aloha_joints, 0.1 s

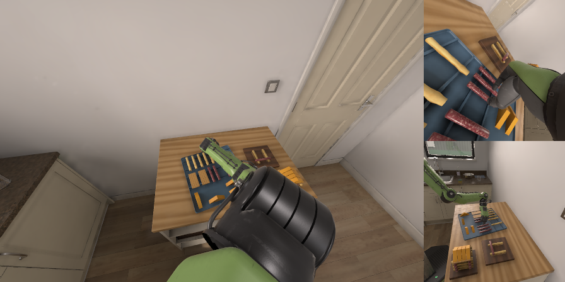R joints 13 34 64 -106 100, 331 -515 58, -26 13 -96, -52 -85 3, 11, tips 15 28 124, 15 65 126, 6 43 74, -10 40 66. Torso joints 923. Base. Head -52 46. Camera 99 -64 799, 43 -55 -72, -79 -61 0
[0.221, 0.590, 1.114, -1.849, 1.737, 0.11, 0.015, 0.028, 0.124, 0.015, 0.065, 0.126, 0.006, 0.043, 0.074, -0.010, 0.040, 0.066, 0.923, 0.000, 0.000, 0.000, -0.909, 0.805]

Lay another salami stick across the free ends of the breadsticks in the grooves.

[0.219, 0.581, 1.078, -1.806, 1.744, 0.11, 0.015, 0.029, 0.124, 0.015, 0.065, 0.126, 0.006, 0.043, 0.074, -0.010, 0.040, 0.066, 0.923, 0.000, 0.000, 0.000, -0.908, 0.805]
